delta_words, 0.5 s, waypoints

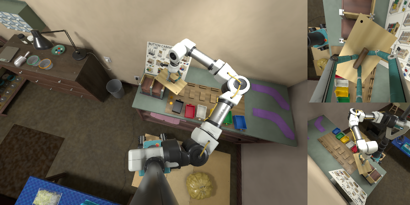R 134 804 495, 1 100 -1, 66 0 75, 40, tips 0 -7 200, 30 20 199, -30 20 200. Base. Camera 1032, 0 94 35, 100 0 0

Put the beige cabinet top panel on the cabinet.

R left 130 down 1 away 46 ccw 23 close 15t500508497i500496500m501495500 B500500500
